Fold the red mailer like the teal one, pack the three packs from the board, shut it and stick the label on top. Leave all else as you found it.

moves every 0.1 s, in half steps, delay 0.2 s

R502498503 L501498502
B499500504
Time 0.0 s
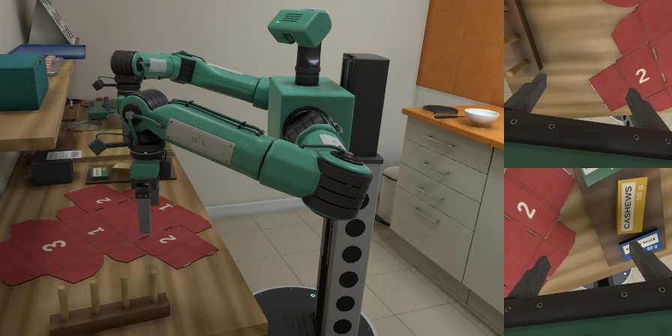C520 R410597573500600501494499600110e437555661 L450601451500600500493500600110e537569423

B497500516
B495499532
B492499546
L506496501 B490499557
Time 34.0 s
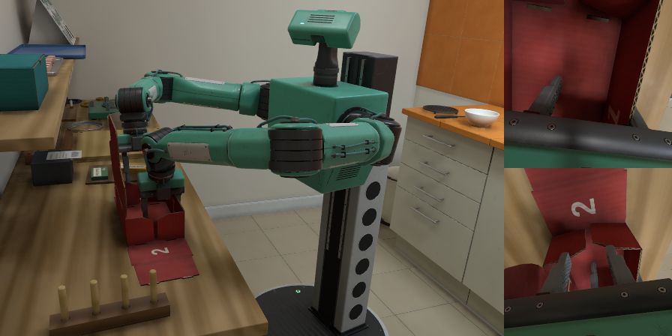C520 R425616534509597478593499536049e419570638 L442633516492597523594499535070e521563450

L502470485502498492500e506484498
L509426477500492496500e520458494
L519392474496486498493e532440491
L526398455496474498500e547442485
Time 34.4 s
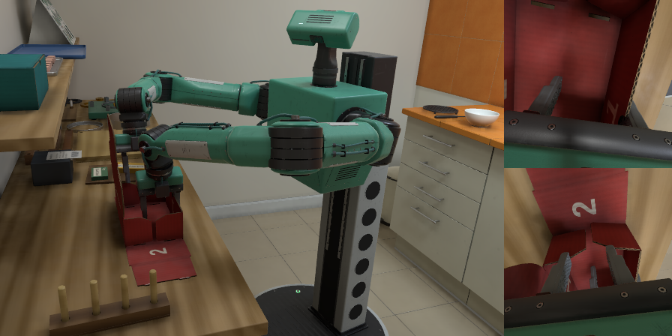C520 R424616534509597478593499536049e419570638 L443625513494597523593497537070e523558449

L528424432498462497488
L532460409501448497500
L536484392504440495488e580496459
L538498384504436495500e584500461
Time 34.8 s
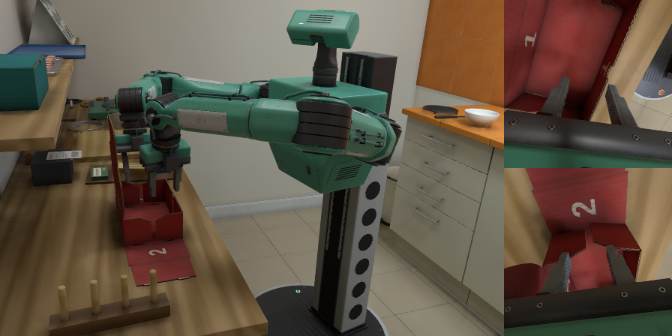C520 R425616534509597478593499536049e419570638 L449608499490598519579497561051e536549443

L535498383505436497486e585502466
L534502384508436497500e580512469
L532504385512434500486e577518473
R499528506 L529514392518432503500e577524475
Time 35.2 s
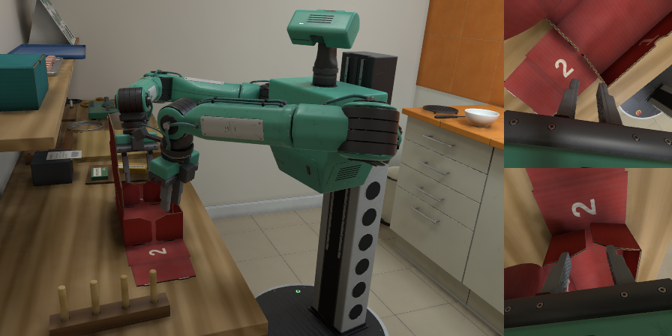C520 R425616534509597478593499536049e419570638 L457608474483597517541491591025e555550435

R496528509 L521520399525432506489
R496528512 L516528402529434508500
R495526515 L512532407527436509500
R494526513 L504538420524448508500
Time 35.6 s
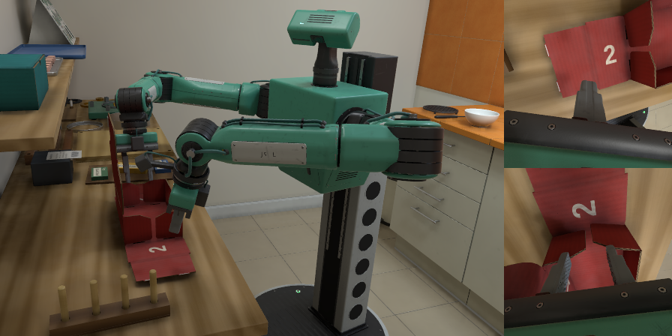C520 R424616535509597478593499536049e419570640 L462612451469592523493474596000e572557430

R496526512 L498538437519462507500e525526494
L496524464510480505500
hold
hold
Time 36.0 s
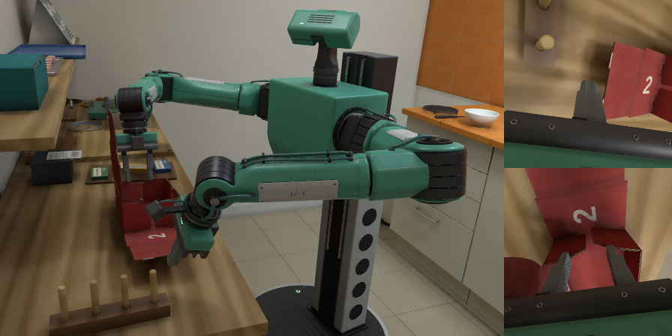C520 R424616537509597478593499536050e419570641 L463619437458587525467459585000e579563429

L498500504
hold
hold
hold
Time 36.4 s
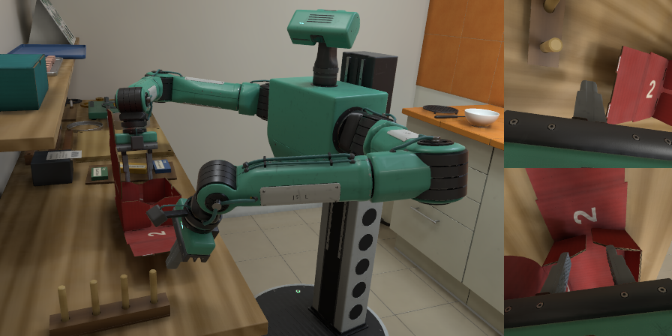C520 R424616537509597478593499536050e419570641 L462619437457587525468459585000e579563428

L497502502
hold
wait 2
L496506509507494507500
L490514518514490515500
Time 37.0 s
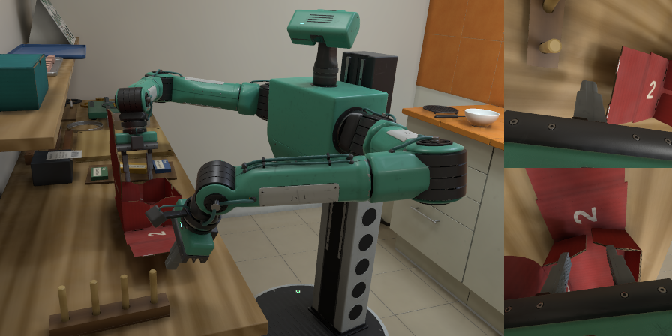C520 R424616537509597478593499536050e419570641 L462619437457587525468460586000e579563428

L487516527516492514500
L484512534517496508500
R501524497 L477506535516500507500
R504524491 L472498534513500506500
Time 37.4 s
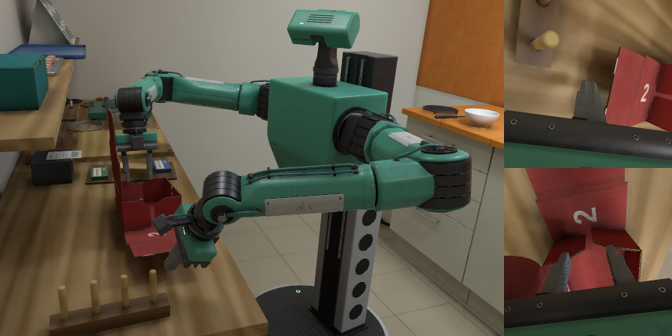C520 R424616537509597478593499536050e419570641 L460622441449580531467449579000e581568428

R504524488 L474482538e475492502
R504526491 L475466547499500498500e474474504
R503526498 L478456547493502497500e471464506
R503526498 L480454548489502497500e474466507
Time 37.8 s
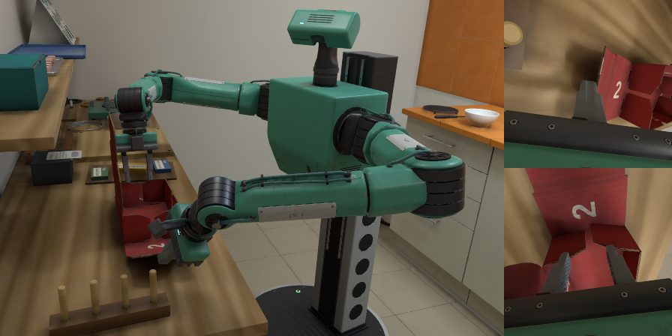C520 R424616534509597479593499536049e419570639 L455620448447576536468442575000e577566428

L485458547486502497500e472466508
L488460545481504496500e471458511
L487466551480504494500e462452515
R501528502 L483474556479504492510
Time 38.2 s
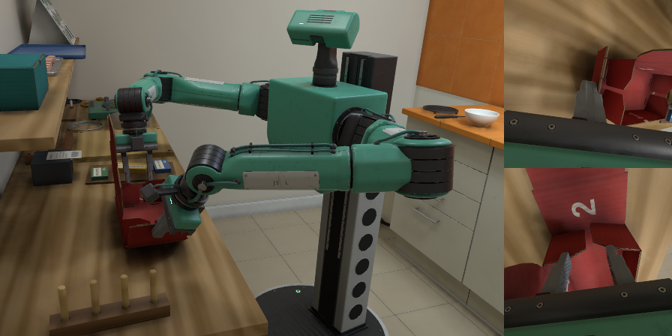C520 R424616534509597479593499536049e419570638 L451611458449581530468450580000e571558430

L480484558477502491509
L479494556477502491531
L481498541479500492500
L486506530479500492540
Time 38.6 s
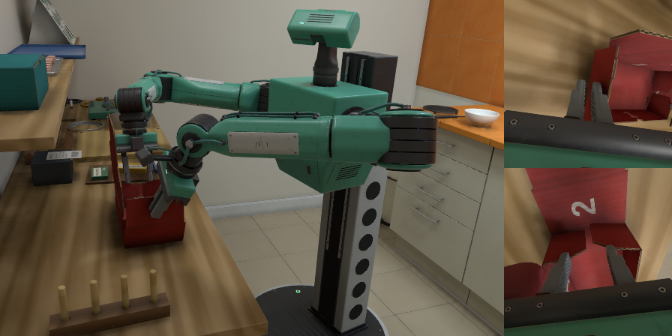C520 R424616534509597478593499536049e419570638 L448605469454587517467466588010e561548435

L488510526479500492527e452466528
L489514528477500491515e448462533
L486526535475500490500
L485538540475502490500
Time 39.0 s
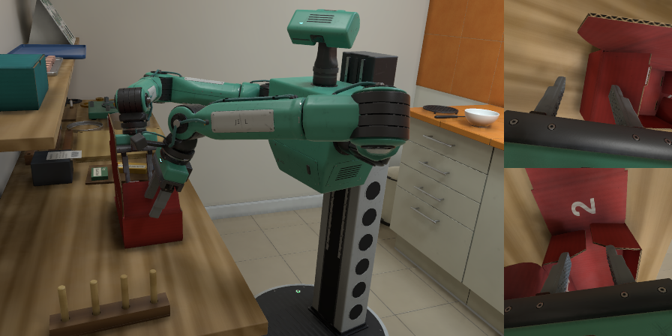C520 R424616534509597478593499536049e419570638 L445606476459591502465483592069e551540440

L490550530481502493500
L497560514491500496500
L502566496e479522501
L506564487499500498494
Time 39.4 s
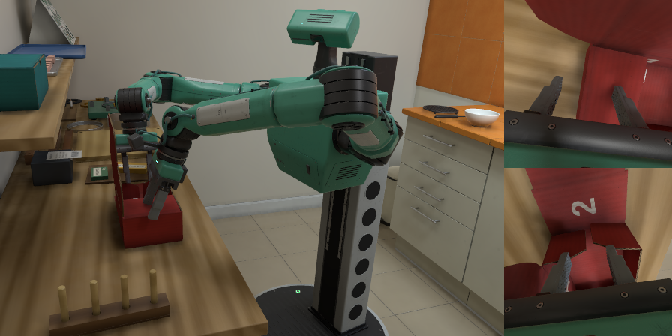C520 R424616534509597478593499536049e419570638 L442615482465593487465500594070e540538446

L505552490
L503538493500500500481
L501522497
L501512497500500500460
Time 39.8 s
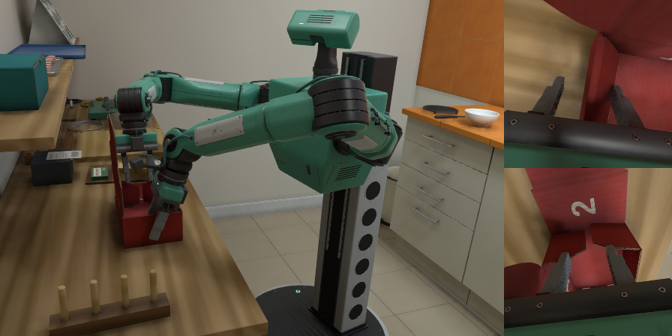C520 R424616534509597478593499536049e419570638 L443627481465593487465500594054e538543445

L501510497499500498460
L502508492498500497469
hold
hold
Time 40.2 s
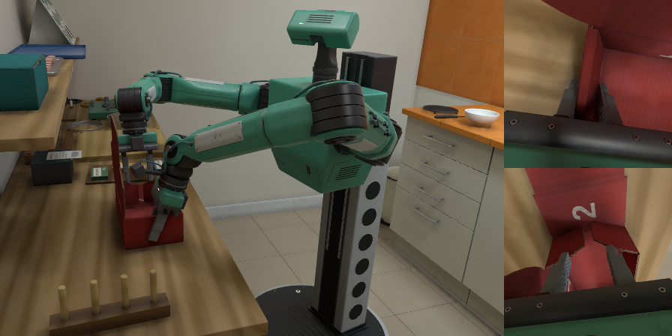C520 R424616534509597478593499536050e419570638 L443628482464593488465498594022e538543444

hold
L498508504500500500500
hold
hold
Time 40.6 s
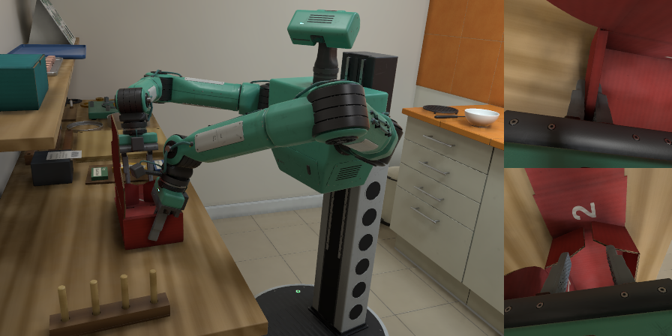C520 R425616534509597478593499536049e419570638 L443629480465593487465500594009e538543445

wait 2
L498510504499500506507
L498510504497500511500
L499514506495502515507
L502514506497500514500e502502499
L502512506498500508500
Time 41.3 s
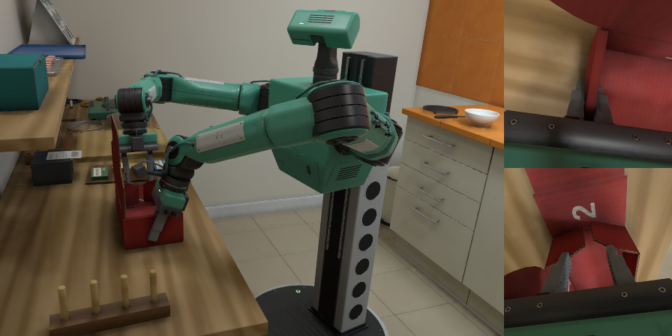C520 R425616534509597478593499536049e419570638 L443629480461591485465500594010e539543444

hold
hold
R505524490
R510522475
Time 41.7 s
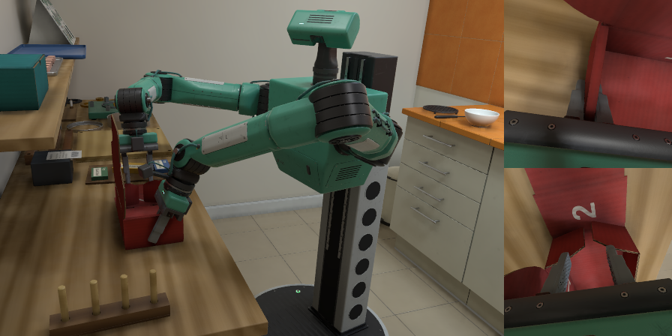C520 R425616534509597478593499536049e419570638 L443630480457588483465501594010e539543444

R513520468
R513514473
R510496486
R503474505500498500500
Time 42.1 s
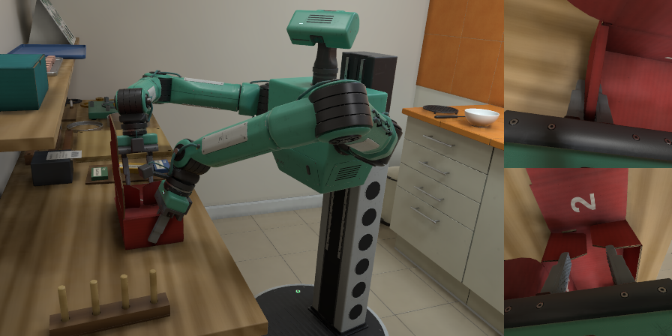C520 R426616529509597479593499536050e419570633 L443630480456588483465501594010e539543444

R493466552497488507500
R482472599495472510486
R479488613493454519500
R479500601488440526477e515506611
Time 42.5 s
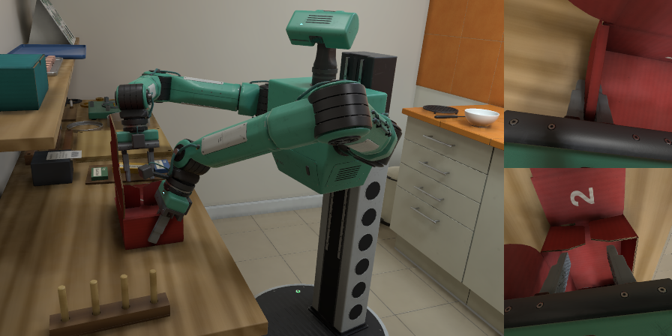C520 R425612535508597479591502542051e420568643 L443630480457589484465500594010e539543444

R479506587488432529500e520510603
R480506581489430531488
R480510577488430534500 L501504502506500501500
R478512573486432535500 L500504500509500504500
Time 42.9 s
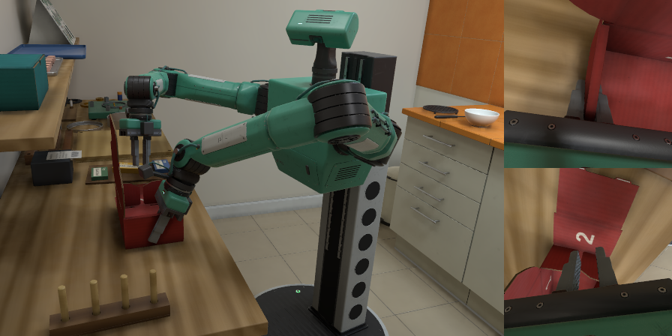C520 R420611556500596472561522576012e424571666 L443630481457589483465500594010e539543444

R474520564488434538500 L502504499513500506500
R469528555491436541490 L502502499516500507500
R466532547490436544500 L502502499515500505500
R468530544491442541500 L502502499512500504500
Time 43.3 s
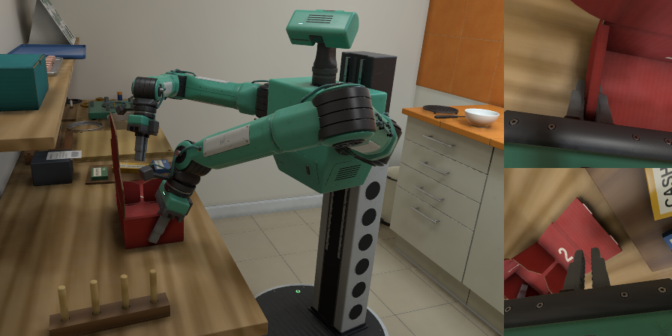C520 R415615572491592461509539592000e432577686 L443630481454588490465493594010e543545441

R482518528495466527500 L500502500507500503500
R494504509499488510500
hold
hold
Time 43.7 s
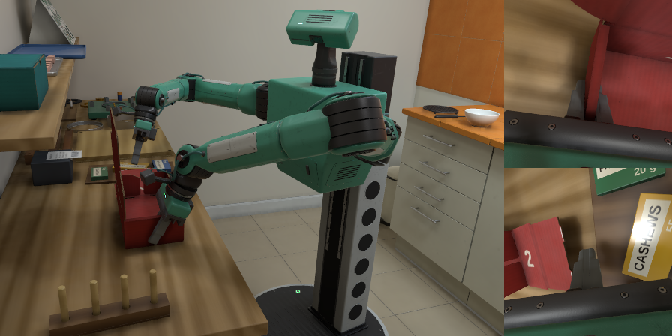C520 R409620579484587453469541586000e439579695 L443630480452588495466486593010e545547440

hold
hold
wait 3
R511516491489506502500 L502502499501500502490
R518530484481512503500
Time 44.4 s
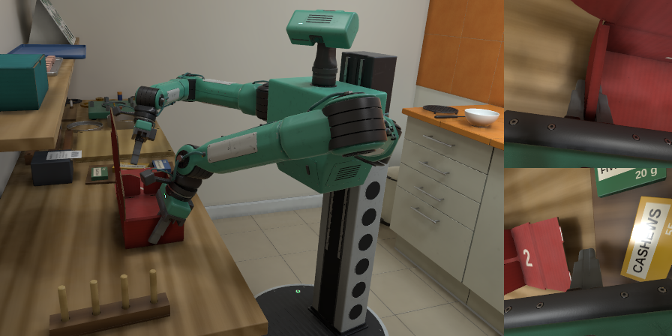C520 R409620579484587453469541586000e438579695 L443630480452588496466486593010e545547440

R522526474478508499500
R518514465481502496500e495504492 L500502500500500500500
R508506460484500493500e488502484 L500504500493500497500
R502496458487500494500 L501504502485500495500
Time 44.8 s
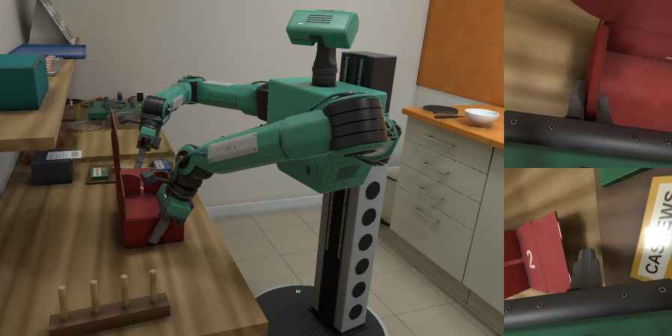C520 R413626574481579442474553581000e440582697 L443630480452588496466486593009e546547439

R506478456 L501504502484500493500
R514460451498500501500 L500504507488502496500
R515452453504500502500 L499504503493502497500
R517450456509500504500 L501504502496502498500
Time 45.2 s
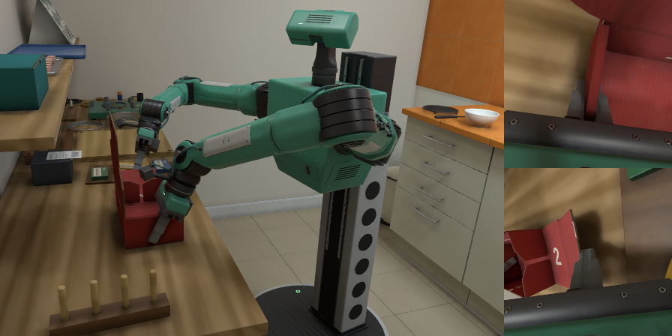C520 R413622565483576438475558578000e435582691 L443630481456588485465498594009e541544443

R518452458513498506500
R523454457518496510500
R523460455521496511500
R525470449521496511510
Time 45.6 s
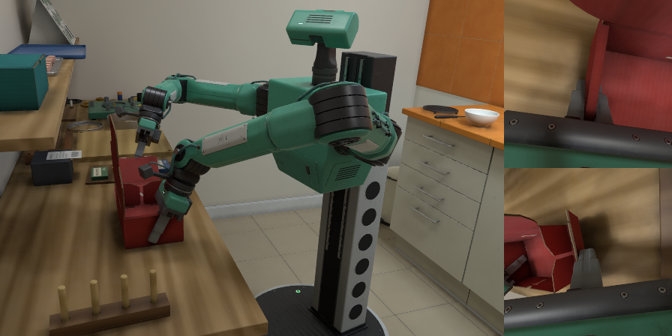C520 R417611556480581445472549582000e428577678 L443630481456588483465500594009e540543444

R523480443523498509507
R522490441523498509524e474464398
R515496453521500508500e483464409
R512502466521500508540
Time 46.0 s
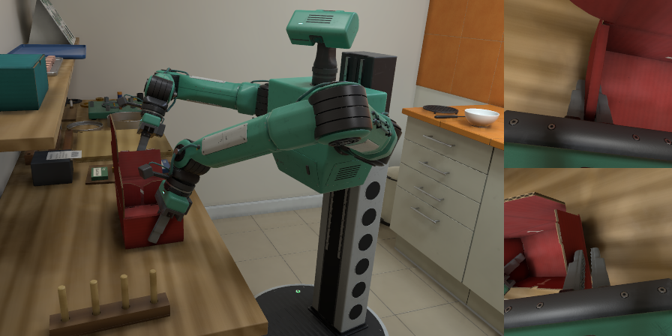C520 R421606544475587458468533589019e422569658 L443630481456588484466500594009e540543444

R512508474523500509500 L501504502500500500500
R512514474524500511518
R515526467525500510500
R516536462527500509500
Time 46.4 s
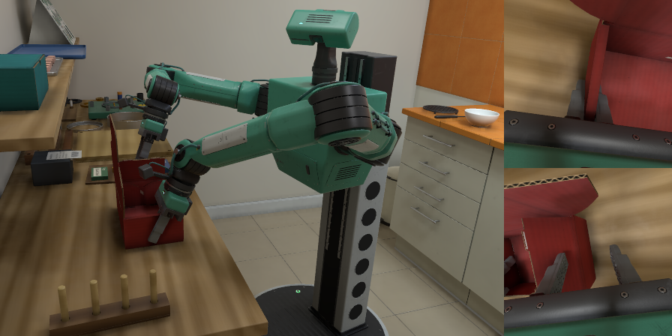C520 R423608538469592474466515593070e420563642 L443630481456588484466500594009e540543444

R512550471519498507500
R508560486509498504500
R500566504
R497564514500500500494
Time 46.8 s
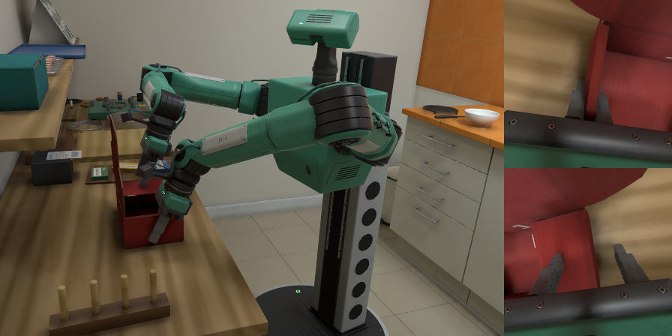C520 R426618532465593487466500594070e420564628 L443630481456588484465500594009e540543444

R497552514
R498538508502500499485
R499522503
R500514504503500501460
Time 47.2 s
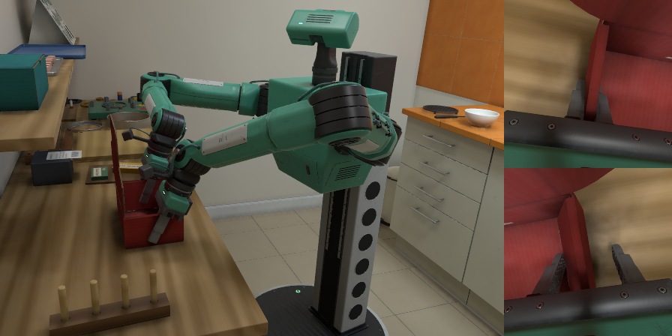C520 R425629533465593486465501594051e419570629 L443630481456588484465500594009e540543444

R499508506501500502460
R493508511503502501468
hold
hold
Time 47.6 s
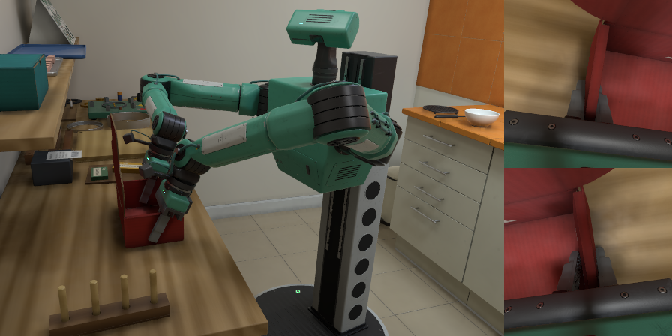C520 R425629533465593486466502594010e419571630 L443630481456588484466500594009e539543444

hold
R499510503498500504497
R499512503495500510500
R501516502494500513500
